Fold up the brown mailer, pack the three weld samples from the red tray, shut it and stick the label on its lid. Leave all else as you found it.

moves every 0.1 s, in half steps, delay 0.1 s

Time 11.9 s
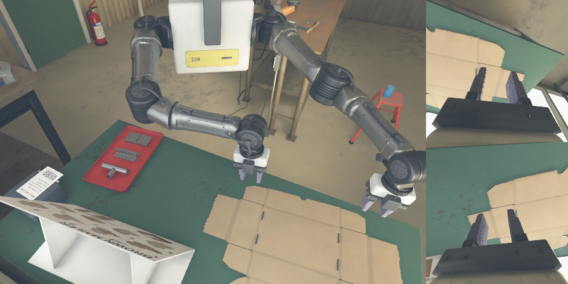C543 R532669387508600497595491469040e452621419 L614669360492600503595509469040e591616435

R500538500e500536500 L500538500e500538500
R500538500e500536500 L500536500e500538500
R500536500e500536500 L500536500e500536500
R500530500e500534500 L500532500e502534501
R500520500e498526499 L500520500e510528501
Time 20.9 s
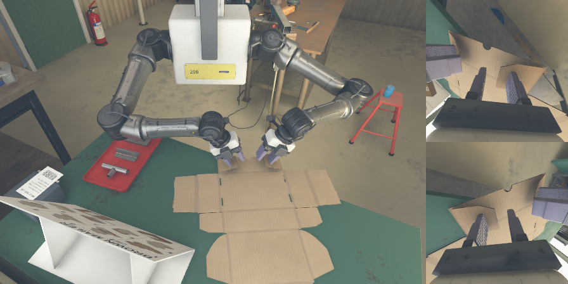C543 R521679417544590503589456507040e420648429 L547679419457590497590544507040e633648469

R441428454499500526500 L562428463502500476500e501450482
R439458434498500520500 L566458441502500480500
R448486417499500516500 L561488424501500484500
R457508406500500512500e507480495 L555508413501500486500
R462516401500500512500 L552516408500500488500
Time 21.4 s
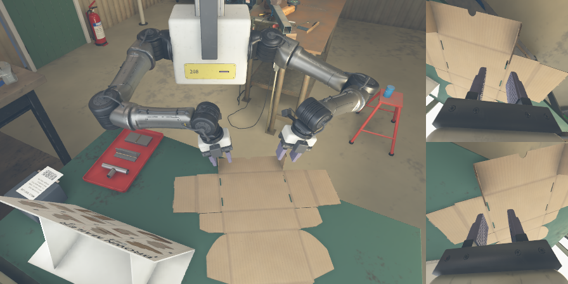C543 R508667401525597502596474507040e419633426 L562667405474597498596526507040e632639463

R464520402498500512500 L548520407500500488500
R463520404498500512500 L548522405500500488500
R461520403498500512500 L550522406500500488500
R463522404498500510500 L548524407500500488500
R467532404498500510500 L546532409500500490500
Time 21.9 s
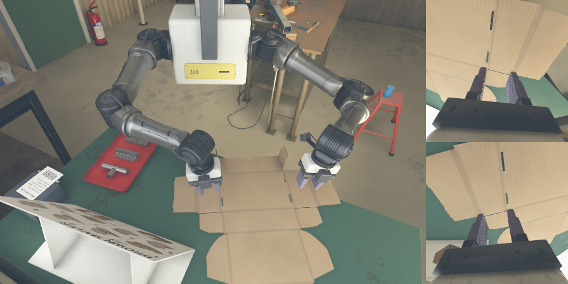C543 R498672375516599502598484508040e426630425 L576672381484599500598516507040e623639453

R474540414498502510500 L538540418498500491500
R486530446 L524530450497500493500
R495512481 L508514481499500496500
hold
hold
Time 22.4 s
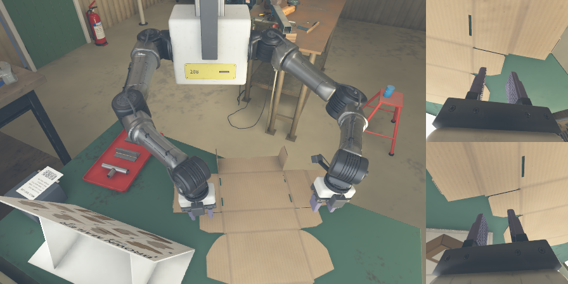C543 R494678361511599501599489507040e438631424 L583678367489599500599511507040e614640445

L500500500
hold
R502500500 L502500500
R502500500
L500500498
hold
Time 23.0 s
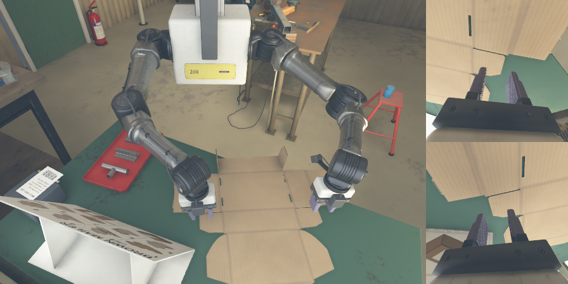C543 R494678361511599501599489507040e438631424 L583678367490599499599510507040e614640445

hold
hold
R502536498500500502500 L498534498500500498500e496506499
R505566495499500504500 L497564493501500496500
R506564499 L496564497
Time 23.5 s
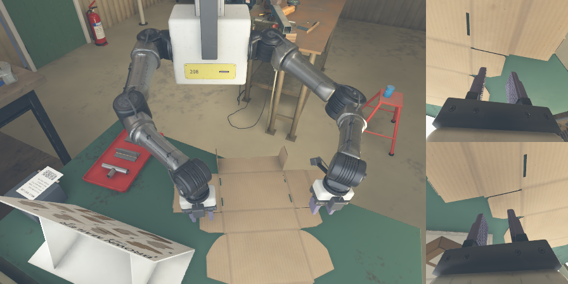C543 R495683360510600501599490507040e439632424 L582682366491600499599509507040e614640444

R506536501 L496538501
R514514499 L486514497
R525502499 L474504495
R522496500 L478496498
R514486503500500502500e511484498 L484486499500502500500
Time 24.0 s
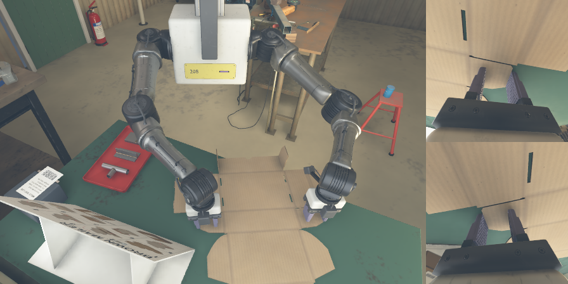C543 R497689360508600500599492507042e444637425 L580689366492600500599508508042e611644443

R522462504500500512500 L478464500500502490500
R524446502499500518500 L478448498499502482500
R496472501500498502500 L506472499499502496500
R462516499501498482500 L538514501499500516500
R457540500502500478500 L537540507500498522500
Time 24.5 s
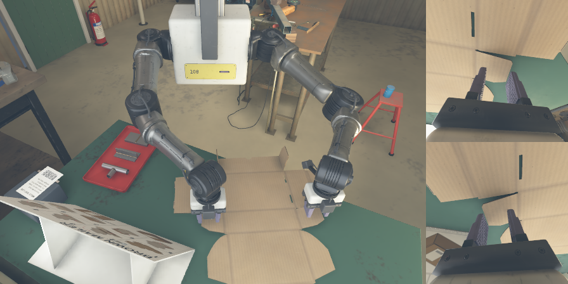C543 R497683360502600500600498508040e448631424 L581683366499600500600501507040e610640442

R491536504501502482500 L505536505499500518500
R526520501 L478520498500502510500
R539506499 L467504494499500504500
R531490500 L472490497
R514480503 L484480501e499486494
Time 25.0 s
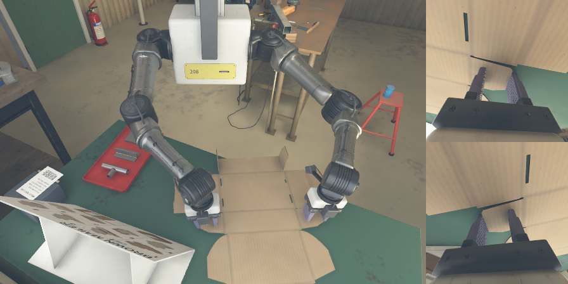C543 R498689360511599501599489506042e443637425 L580688366488599499599512508042e611644444

R522462504 L476464499
R532450504501498496500 L466452498
R548448505500498492500e525470497 L452448497499502506500
R562456506500500488500 L438456496500502512500
R570470507501502482500 L429468497500500520500
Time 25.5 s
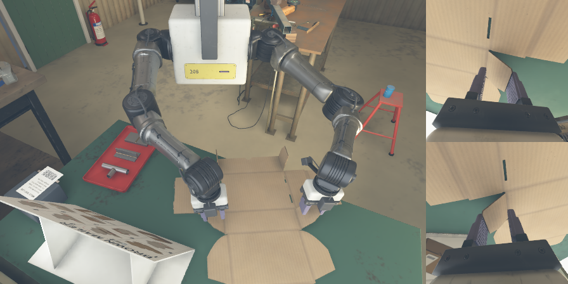C543 R504678360514599501599486508040e446631424 L573678365487599499599513507040e610640442

R576482506501500474500 L421482497499500526500
R577502504502500470500 L423504498498500530500
R572522505502500468500 L427524496498500532500
R558546505503500464500 L443546497497500536500
R540558503501500464500 L460556498497500536500
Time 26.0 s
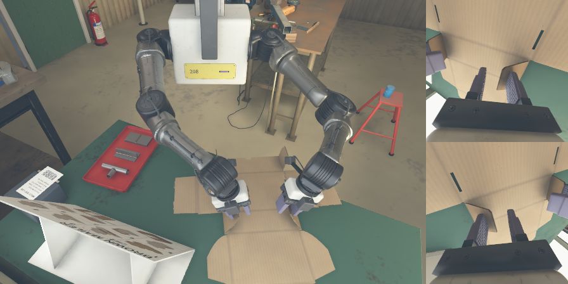C543 R524678362538593503592462507040e456633426 L554677364463593497592538507040e605644439

R518542501500502478500 L480542500498500522500
R504510501499500494500 L494510501499500506500
R490462498499500514500 L508462500501500486500
R479424502498500530500e498436487 L524426502503500472500e509440485
R473418525497500538500e472430485 L547414511502500470500
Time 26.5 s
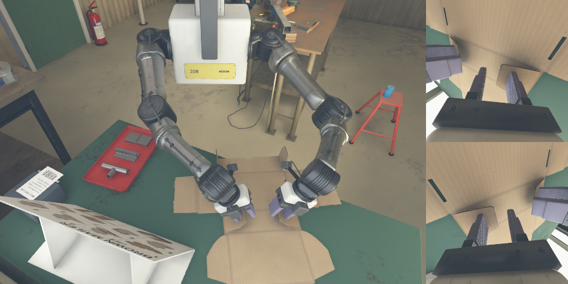C543 R526679363544590503590456506040e456638426 L551679364457590497590544506040e604649440

R473444558497500540500e447454488 L567428525501500474500
R478492585499500538500e449480492 L578456541502500480500
R488532593499500536500 L580480550503500484500
R497558593500500533500 L584496552503500486500
R501562584501500529500 L584504550500500488500
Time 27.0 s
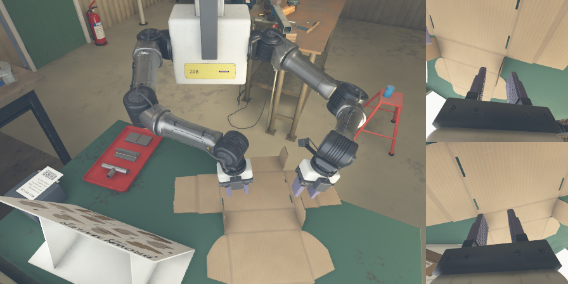C543 R521674380511599500599489507040e447628424 L569666373475597498597525507040e615637444

R500544553501500518500 L584512552500500490500
R500518520 L581516554502500490500
L578524551502500490500
L574532549502500490500
L572546548501500492500
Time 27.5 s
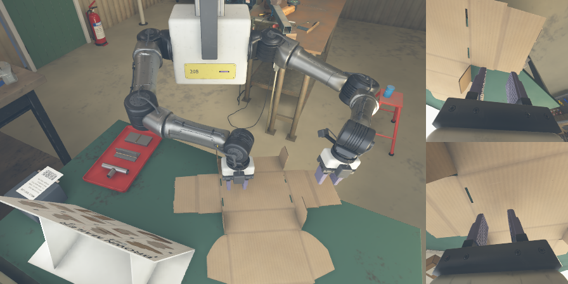C543 R520681389500600500600500507040e446632424 L591670387485599499599515507040e629637460

L565550545501500492500
L540534528
L512512510
hold
hold
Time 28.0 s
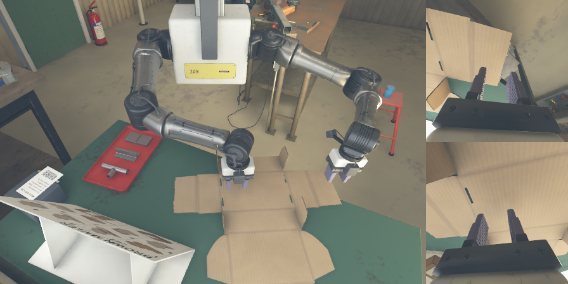C543 R520681389501600500600500507040e447632424 L601678395489599499599511507040e637638471

hold
hold
hold
hold
hold
